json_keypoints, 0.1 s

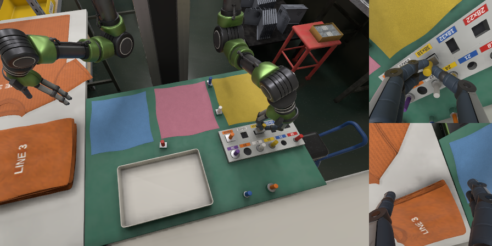R 258 -498 148, 0 0 -100, 34 94 0, 126, tips 0 -75 146, 12 74 147, -12 74 147. L 525 275 76, -8 -4 -100, 63 77 -8, 2, tips 0 9 145, 12 -11 147, -12 -9 146. Base. Camera 758 -100 707, -45 11 -89, 23 97 0
{"right": {"points": [257.2, -497.8, 268.4, 232.5, -566.4, 148.3, 282.8, -429.2, 148.4], "thumb": [0.0, -74.9, 145.6], "index": [11.5, 73.6, 146.7], "middle": [-11.5, 73.6, 146.7]}, "left": {"points": [534.6, 279.3, 195.4, 531.8, 283.0, 75.0, 517.9, 266.1, 76.8], "thumb": [0.0, 9.1, 144.6], "index": [11.5, -11.2, 146.6], "middle": [-11.5, -8.8, 145.8]}, "base": [0.0, 0.0, 0.000]}

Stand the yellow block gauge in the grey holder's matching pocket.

{"right": {"points": [257.2, -497.9, 268.4, 232.4, -566.4, 148.3, 282.7, -429.3, 148.5]}, "left": {"points": [535.1, 279.5, 194.8, 531.0, 282.1, 74.5, 518.3, 266.7, 76.3], "thumb": [0.0, -3.0, 138.8], "index": [11.5, 2.7, 140.6], "middle": [-11.5, 0.7, 142.0]}, "base": [0.1, -0.1, 0.000]}
